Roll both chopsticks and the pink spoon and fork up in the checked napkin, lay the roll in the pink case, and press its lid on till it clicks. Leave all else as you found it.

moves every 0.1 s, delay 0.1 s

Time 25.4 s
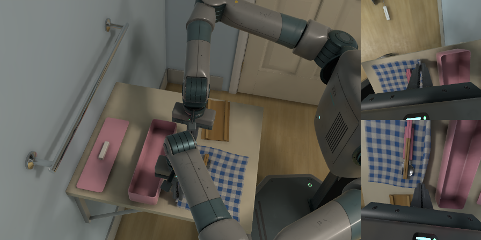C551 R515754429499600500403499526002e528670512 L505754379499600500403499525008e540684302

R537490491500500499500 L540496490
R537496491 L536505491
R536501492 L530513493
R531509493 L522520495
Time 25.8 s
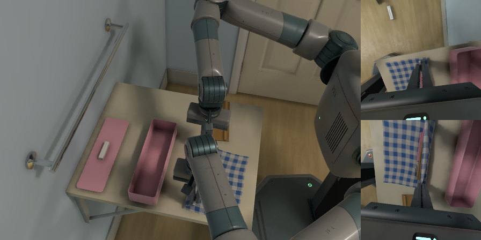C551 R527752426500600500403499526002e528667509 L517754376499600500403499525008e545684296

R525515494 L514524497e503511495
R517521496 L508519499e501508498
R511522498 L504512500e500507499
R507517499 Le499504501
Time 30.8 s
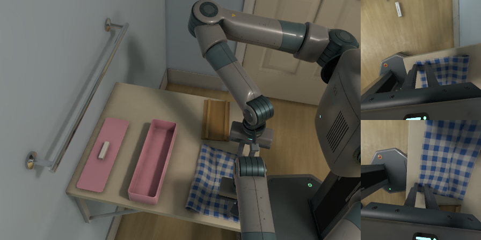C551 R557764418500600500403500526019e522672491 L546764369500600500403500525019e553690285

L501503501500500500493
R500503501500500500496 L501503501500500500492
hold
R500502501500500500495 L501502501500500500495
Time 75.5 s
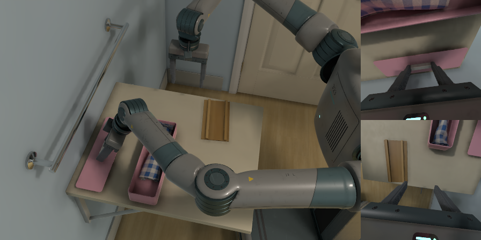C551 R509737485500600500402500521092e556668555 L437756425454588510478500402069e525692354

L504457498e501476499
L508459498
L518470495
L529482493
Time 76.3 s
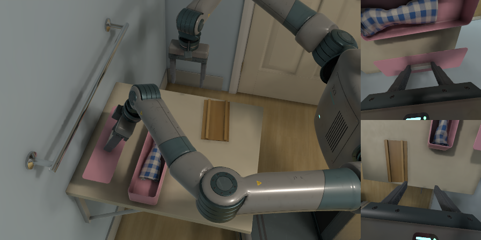C551 R509737485500600500402500521092e556668555 L450740422454588510478500402069e526682341

L544500489e506496473
L544500489500501499500
L543500489
L540499490
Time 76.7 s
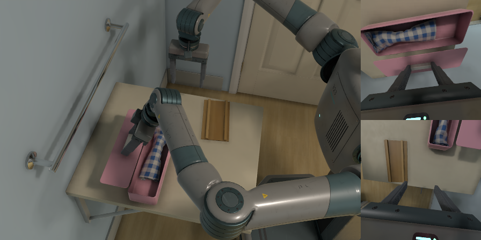C551 R509737485500600500402500521092e556668555 L464740418454588511478500402069e528681331

L529499493
L517499496
L507499498
L503499499
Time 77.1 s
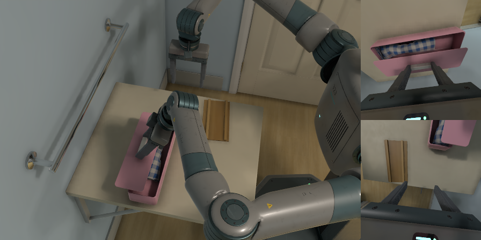C551 R509737485500600500402500521092e556668555 L473740416454588511477500403069e529681328

hold
hold
L512502497
L522506496
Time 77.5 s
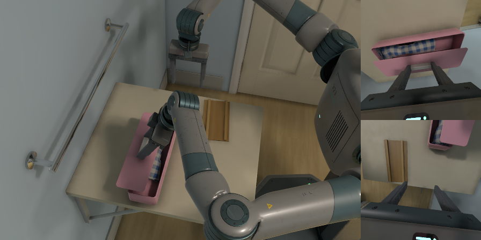C551 R509737485500600500402500521092e556668555 L473740416455589511477500403069e529681328

L527509495
L524510496500499500500e502503493
L516511497
L508511499
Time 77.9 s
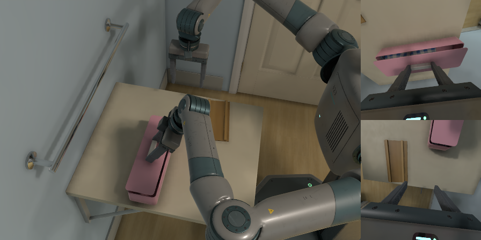C551 R509737485500600500402500521092e556668555 L481744415454588510478500402069e530682325

L503510499500500500500
L501507499
L501505499
L501503499
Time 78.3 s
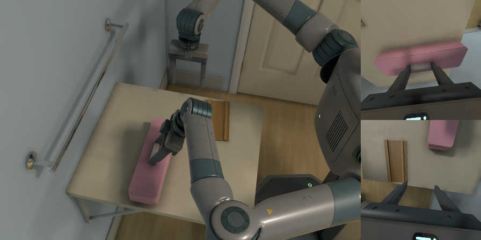C551 R509737485500600500402500521092e556668555 L482747415454588510478500402069e530684324

hold
R501499499
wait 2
L501505499
L501508499
L501511499
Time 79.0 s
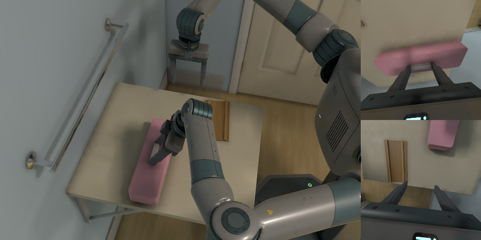C551 R509737485500600500402500521092e556668555 L482747415454588510478500402069e530684324

L501513499
L501514499
L501513499
L502509499
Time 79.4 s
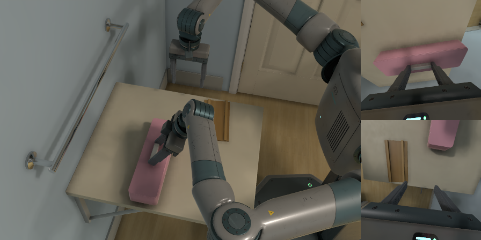C551 R509737485500600500402500521092e556668555 L482747415452587511478500402069e530685324

L502503499
L502498499
L502495499
L501492499
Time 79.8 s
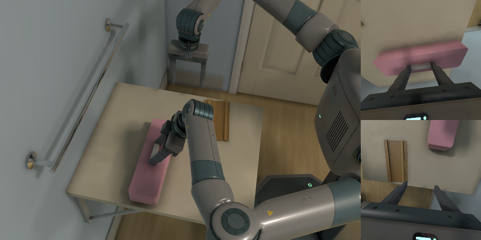C551 R509738485500600500402500521092e556669555 L482747415454588510478500402069e530684324

L501491499
L501491499
L502494499
hold
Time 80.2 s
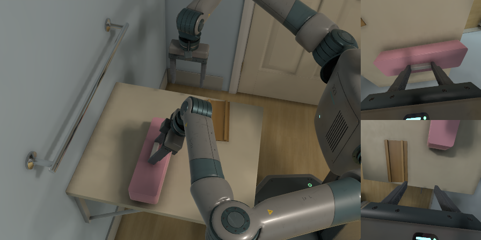C551 R509737485500600500402500521092e556668555 L482745415454588510478500402069e530683325

L501497499
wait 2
L501501499
L501503499
L501505499
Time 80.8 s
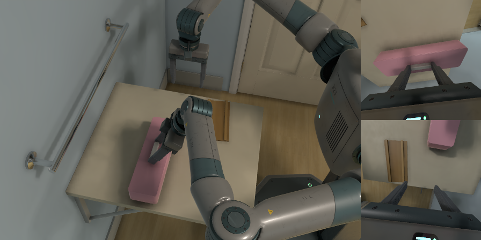C551 R509737485500600500402500521092e556668555 L482745415454588510478500402069e530683324

L501505499500500500510
L501503499500500500505
hold
L501499500
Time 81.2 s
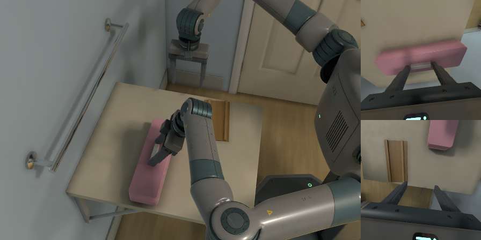C551 R509737485500600500402500521092e556668555 L482747415454588510478500402074e530684325

L501494500500500501520
L502482499
L502470496e502482498
L504462489e505477492
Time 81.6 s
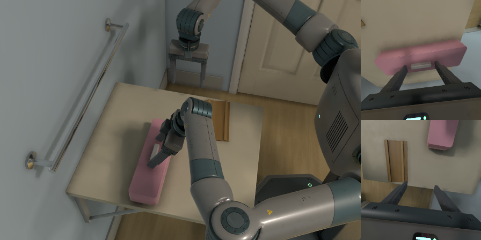C551 R509737485500600500402500521092e556668555 L482744415454588510478500402094e530682324

L507461481e509475483
L509461473
L511461468
L511462465
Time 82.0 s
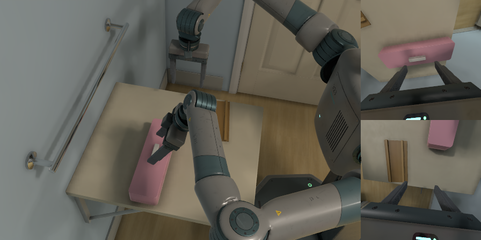C551 R509737485500600500402500521092e556668555 L484732409454588510478500402094e534674317

L511464467
L508474476
L505485486
L503494494500500499500
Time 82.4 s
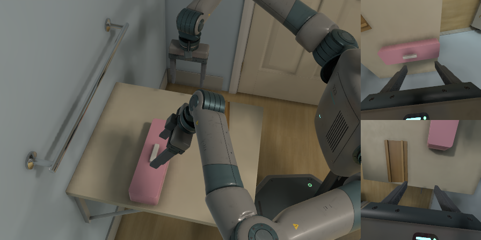C551 R509737485500600500402500521092e556668555 L486721399453588510478500402094e538669310

L501498498
hold
hold
hold
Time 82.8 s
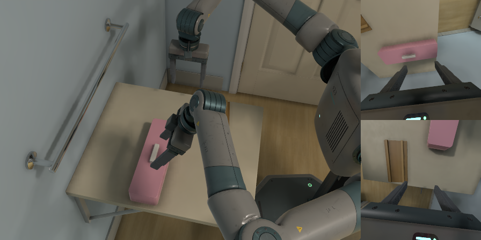C551 R509737485500600500402500521092e556668555 L487720398454588510478500402094e539669309

hold
hold
hold
hold
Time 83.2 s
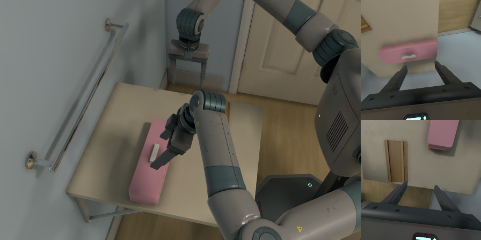C551 R509737485500600500402500521092e556668555 L487720398454588510478500402094e539669309

hold
hold
hold
hold
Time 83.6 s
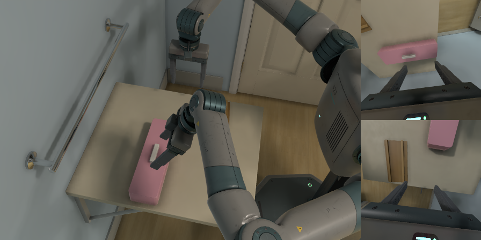C551 R509737485500600500402500521092e556668555 L487720398454588510478500402094e539669309

done
